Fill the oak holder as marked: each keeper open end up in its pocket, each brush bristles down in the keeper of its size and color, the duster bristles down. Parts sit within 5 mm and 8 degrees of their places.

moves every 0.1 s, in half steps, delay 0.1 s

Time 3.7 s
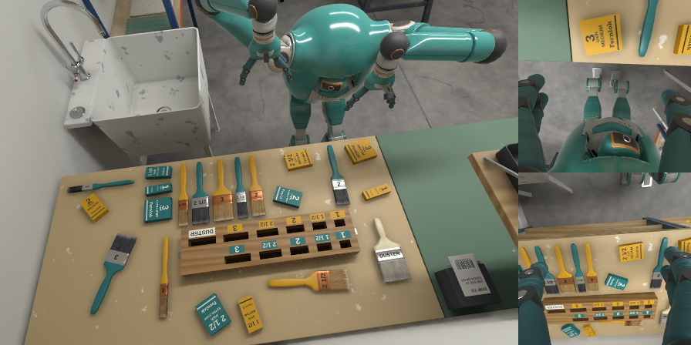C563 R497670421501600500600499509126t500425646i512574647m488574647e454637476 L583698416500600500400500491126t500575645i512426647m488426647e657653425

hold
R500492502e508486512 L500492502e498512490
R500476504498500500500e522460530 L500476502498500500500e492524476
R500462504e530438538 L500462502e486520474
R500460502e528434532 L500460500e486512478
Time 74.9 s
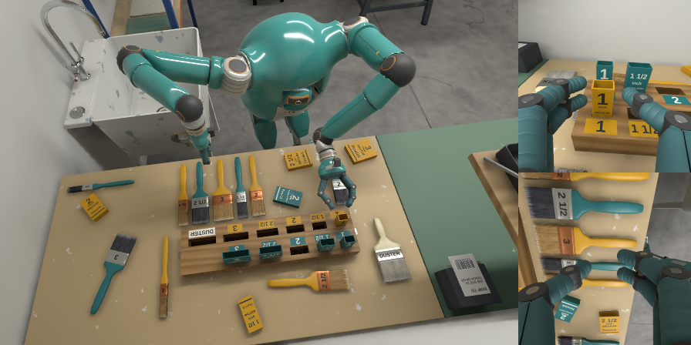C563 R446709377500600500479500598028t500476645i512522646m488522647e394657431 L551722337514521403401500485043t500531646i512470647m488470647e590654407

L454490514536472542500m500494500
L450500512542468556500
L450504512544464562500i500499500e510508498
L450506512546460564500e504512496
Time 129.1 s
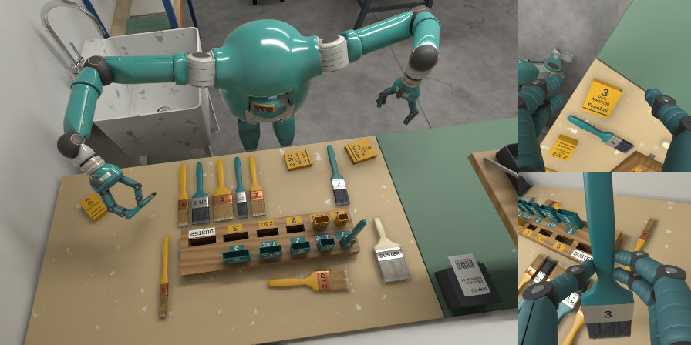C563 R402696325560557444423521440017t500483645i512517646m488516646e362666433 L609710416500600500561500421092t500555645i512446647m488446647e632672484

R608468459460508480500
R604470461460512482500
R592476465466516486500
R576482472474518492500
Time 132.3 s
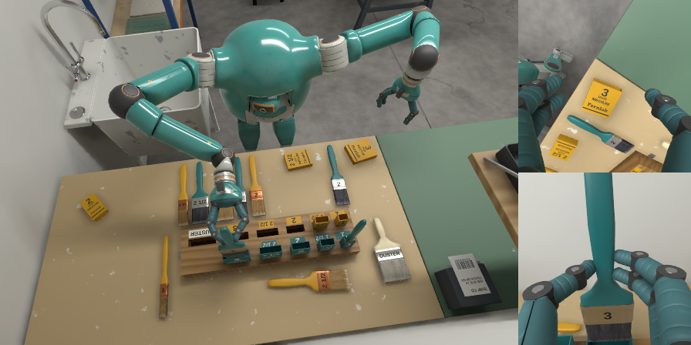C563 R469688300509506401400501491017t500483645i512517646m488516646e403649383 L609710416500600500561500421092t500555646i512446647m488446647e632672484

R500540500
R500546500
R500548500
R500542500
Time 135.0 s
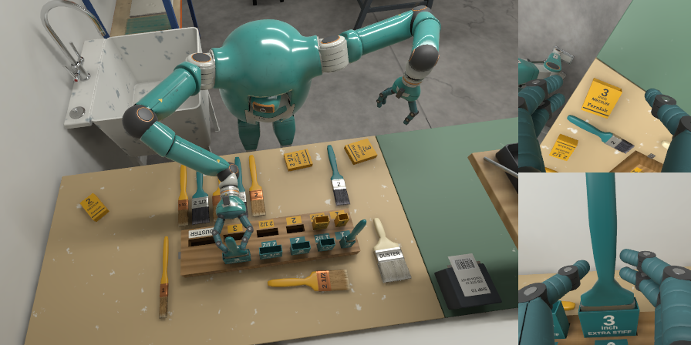C563 R470711300509506401400501491034t500474645i512525647m488525647e408661376 L609710416500600500561500421092t500555645i512446647m488446647e632672484

R494488556
R488490560498500500500t500491500i500509500m500509500
R478492552494498500500t500483500i500516500m500517500
R458500546492494490500m500515500
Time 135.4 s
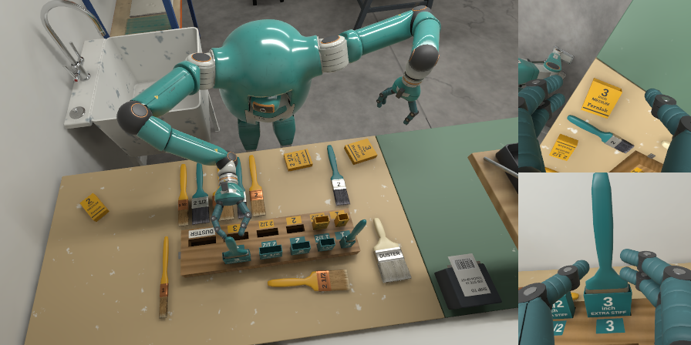C563 R468709311509505401400500491037t500472645i512527647m488527647e404659378 L609710416500600500561500421092t500555646i512446647m488446647e632672484

R428512544490488472500t500491500i500509500
R408520545496484454500
R396520541508484438500e377532607
R394514535522484432500
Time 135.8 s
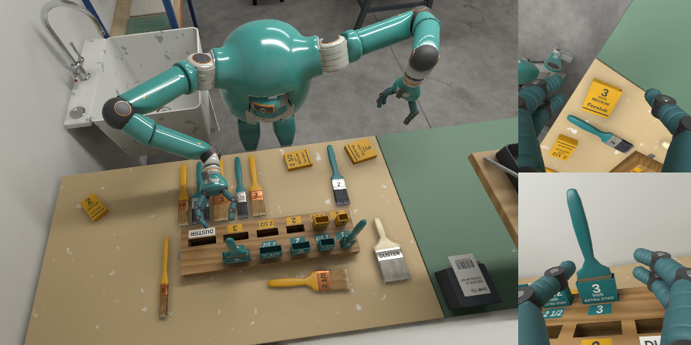C563 R457710320516498401402514484065t500458645i512540647m488541647e387664389 L609710416500600500561500421092t500555645i512446647m488446647e632672484

R392512533530486432500
R390512531536490434500
R392512529538492440500
R390510527542498442500
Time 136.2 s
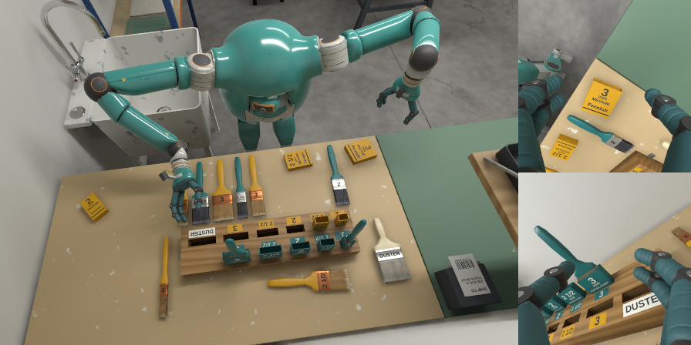C563 R432713329527506404428567484067t500458645i512541647m488541647e366666419 L609710416500600500561500421092t500555646i512446647m488446647e632672484

R388510529546502446500e481510636
R390510529546506448500e491522620
R388512527548512450500e497536604
R386512527554518452500e502524578
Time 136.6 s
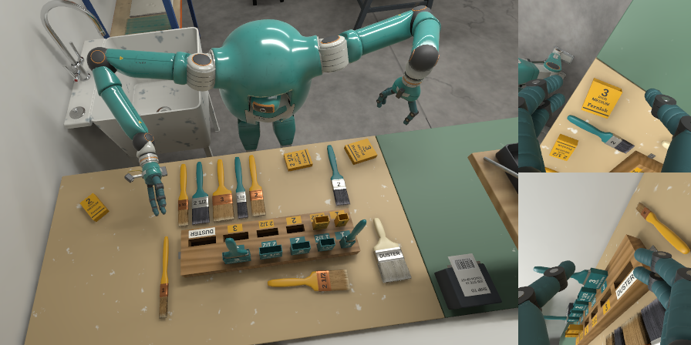C563 R408715334532523408462592509067t500458645i512541647m488541647e361668448 L609710416500600500561500421092t500555646i512446647m488446647e632672484

R388508529556522452500e506494548
R390508529558528454500e510460518
R394508527560532456500
R396510525562538458500
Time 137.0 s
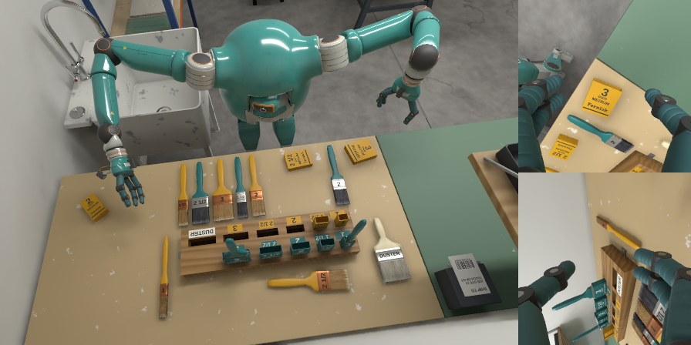C563 R383718341530547417500587549067t500458645i512541647m488541647e362668460 L609710416500600500561500421092t500555645i512446647m488446647e632672484

R400508523562542462500
R402512523564546470500
R400514521566548476500e500484436
R400516521564546484500e496504424
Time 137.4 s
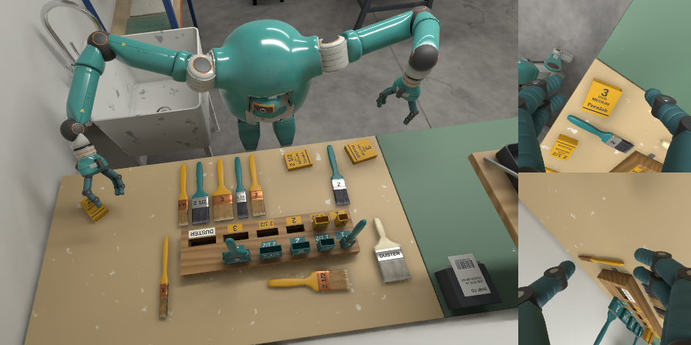C563 R363720345527570434536556574067t500458645i512541647m488541647e364658453 L609710416500600500561500421092t500555646i512446647m488446647e632672484

R396520521564542492500
R402530521558532500500
R412538519546520504500
R432542516534512504500
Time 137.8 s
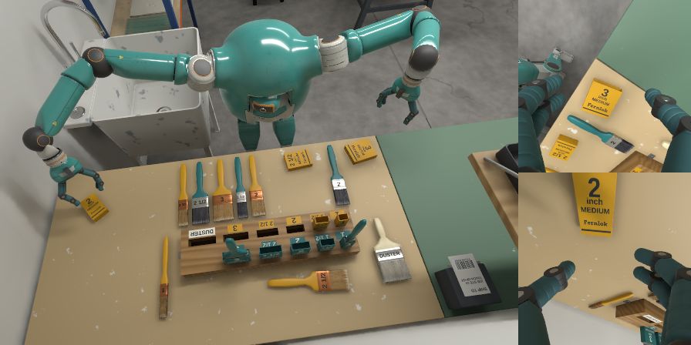C563 R339725351518594470566511574067t500457645i512541647m488541647e363661434 L609710416500600500561500421092t500555646i512446647m488446647e632672484

R458544510520506504500
R480534506510502504500
R492516502
R498504500
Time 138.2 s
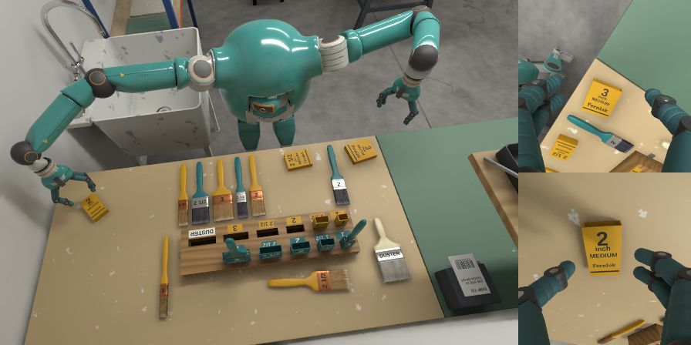C563 R329733354515598485570500571067t500457645i512541647m488541647e364668422 L609710416500600500561500421092t500555646i512446647m488446647e632672484

hold
hold
R500510500
R500524498
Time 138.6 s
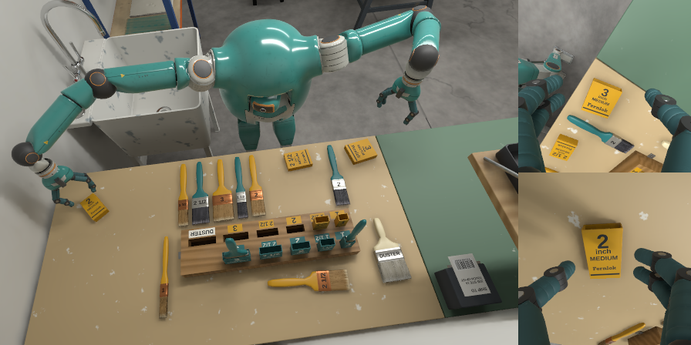C563 R328734354515598486570500571067t500458645i512541647m488541647e365668421 L609710416500600500561500421092t500555646i512446647m488446647e632672484

R500540498498502500500
R500548498
R500548498
R500542498
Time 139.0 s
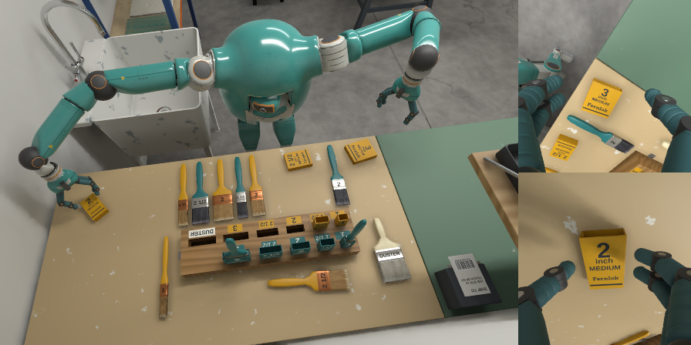C563 R328741354514598485571500570067t500457645i512541647m488541647e364670421 L609710416500600500561500421092t500555646i512446647m488446647e632672484

R500532500
R500522500
R500510500
hold
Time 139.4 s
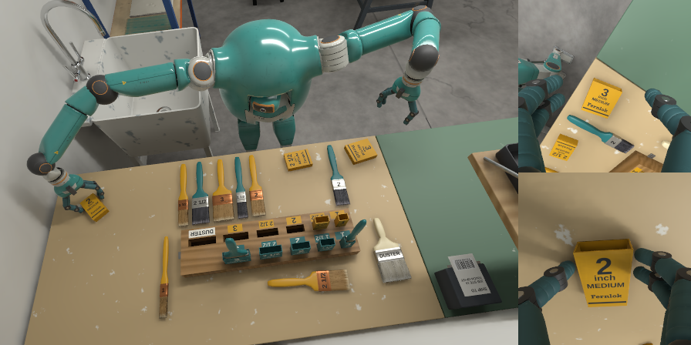C563 R328749353515598485571500570067t500458645i512541647m488541647e364673419 L609710416500600500561500421092t500555646i512446647m488446647e632672484

Rt500504500i500496500m500496500
Rt500512500i500488500m500488500
Rt500504500i500497500m500497500
Rt500506499i500495499m500496499
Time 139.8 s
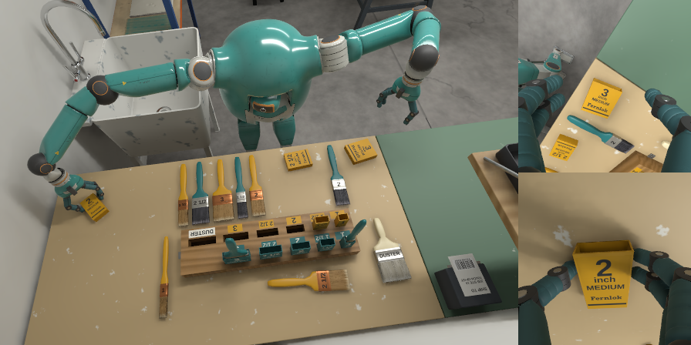C563 R328749354515598485571500570055t500464645i512536647m488536647e364673419 L609710416500600500561500421092t500555646i512446647m488446647e632672484

Rm500497499
R500502500t500506499i500495499m500495499
Ri500495500
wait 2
R506480498498496500500
R516456494496492500500
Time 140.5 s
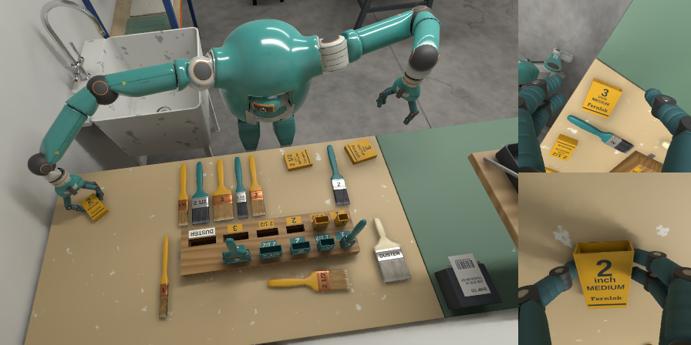C563 R328750354515598485571500570054t500464645i512535646m488535646e364673419 L609710416500600500561500421092t500555646i512446647m488446647e632672484

R540440488488482498500
R568438482480470496500
R588446475472464494500
R602456471466460492500
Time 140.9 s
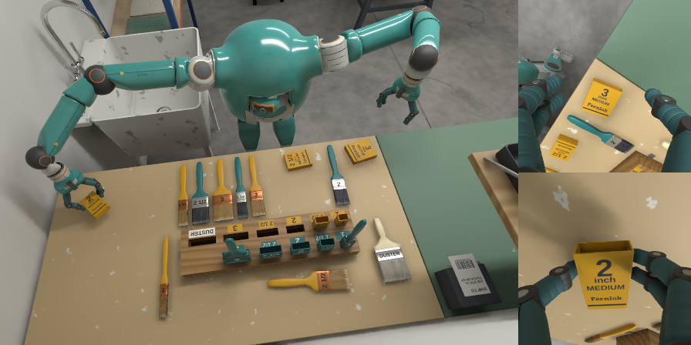C563 R337738351518596479561506579054t500464645i512535647m488535646e364666426 L609710416500600500561500421092t500555646i512446647m488446647e632672484

R608464469462456490500
R606470471462454490500e498490534
R608472471460450492500
R608476471460446494500
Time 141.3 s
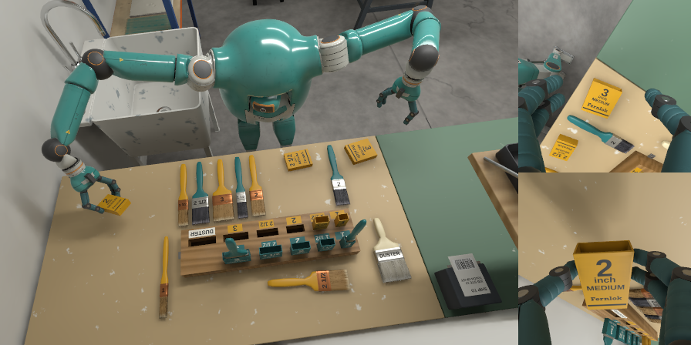C563 R360730345533587462534526590054t500464645i512535647m488535646e363661435 L609710416500600500561500421092t500555646i512446647m488446647e632672484

R604480475460446498500
R606480473456444500500
R604480475454444504500
R604484475454446508500
